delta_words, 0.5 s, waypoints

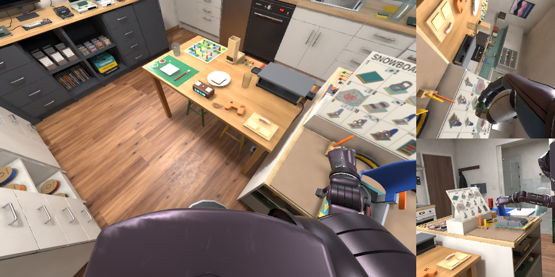R 484 458 189, 88 39 27, -23 -16 96, 8, tips 13 28 105, 20 49 105, 4 47 105, -8 36 47, -18 35 43. Base. Head 2 60. Camera 688, 0 87 50, 100 0 0

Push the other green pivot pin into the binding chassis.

R down 91 close 8t499513496i498494498m500492496r500499500l500500500 B500500500 E500500
